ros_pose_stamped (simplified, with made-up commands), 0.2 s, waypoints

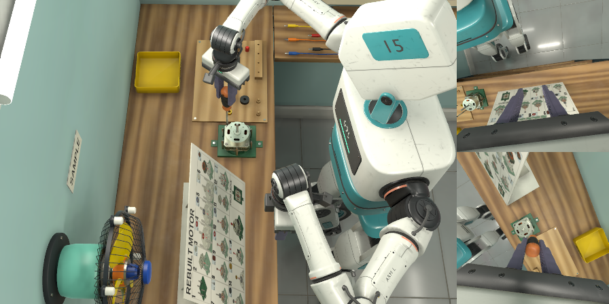R 413 -250 228, 0 0 -100, 69 -72 0, 31. L 339 177 283, 0 0 -100, 16 99 0, 51. Base. Camera 526 628 1578, -6 -46 -89, -99 14 -1
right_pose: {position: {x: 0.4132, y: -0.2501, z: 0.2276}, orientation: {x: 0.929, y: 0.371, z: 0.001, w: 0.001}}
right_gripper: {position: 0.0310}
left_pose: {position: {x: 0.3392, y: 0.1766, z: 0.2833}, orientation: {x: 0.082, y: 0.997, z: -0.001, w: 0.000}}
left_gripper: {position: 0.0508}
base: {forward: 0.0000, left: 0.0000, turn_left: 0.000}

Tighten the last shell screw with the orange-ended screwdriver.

right_pose: {position: {x: 0.4108, y: -0.2482, z: 0.2286}, orientation: {x: 0.809, y: 0.588, z: 0.000, w: -0.004}}
right_gripper: {position: 0.0219}
left_pose: {position: {x: 0.3389, y: 0.1766, z: 0.2831}, orientation: {x: 0.082, y: 0.997, z: -0.001, w: 0.000}}
base: {forward: -0.0001, left: 0.0000, turn_left: 0.000}
